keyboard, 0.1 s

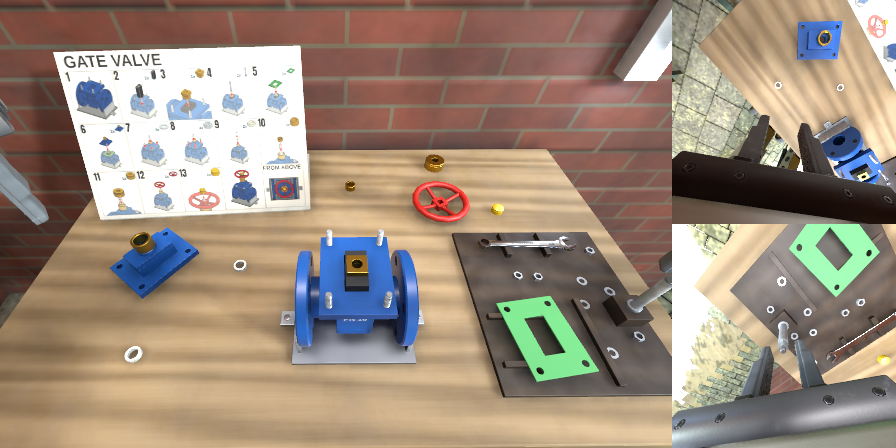R 450 345 229, 0 100 1, -88 0 47, 28. L -284 202 181, 0 100 1, 77 0 64, 37. Base. Head 0 49. Camera 476, 0 75 66, 100 0 0

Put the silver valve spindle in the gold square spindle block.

R> f9
